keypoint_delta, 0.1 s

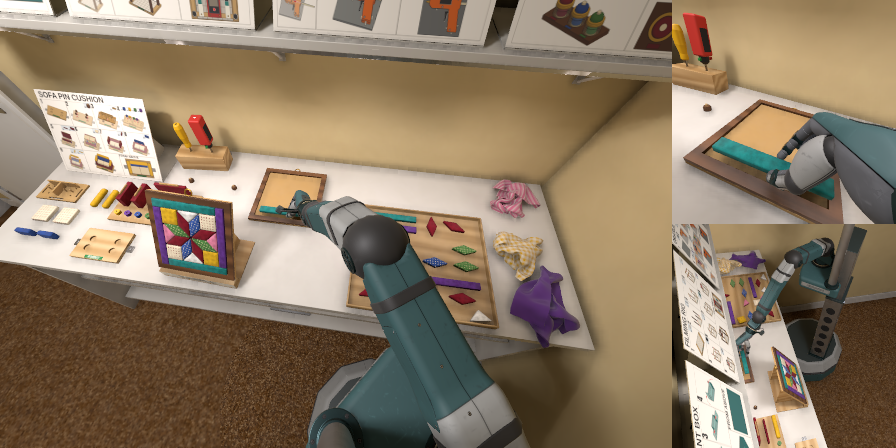R -162 772 539, -53 84 9, 15 0 99, 10, tips 15 28 124, 15 62 125, 6 44 65. Base. Head 46 58. Camera 821, 0 85 53, 100 0 0

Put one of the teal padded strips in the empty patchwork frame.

R499504499502500511499500492t501508498i501493498m500500500 B500500500
